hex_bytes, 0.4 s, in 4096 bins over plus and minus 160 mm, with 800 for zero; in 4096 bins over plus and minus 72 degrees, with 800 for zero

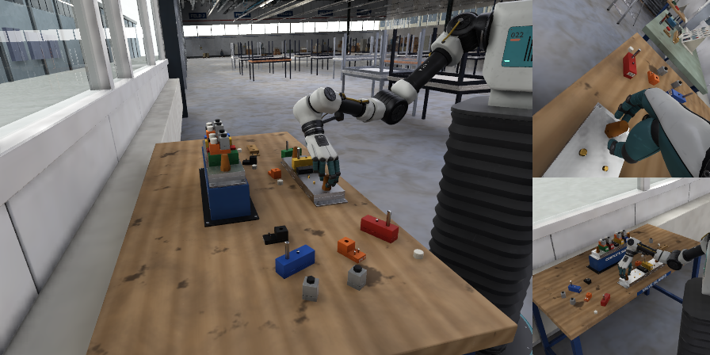R 168 385 921, -1 100 1, 33 1 -94, 34, tips 15 22 125, 24 71 125, 6 71 125, -10 41 66, -22 39 60. Base. Camera 1327, -1 37 93, 100 4 0

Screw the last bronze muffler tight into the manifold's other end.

80680C7FA7F88027B1A35800800800800800800800800800800800800800800800800800800
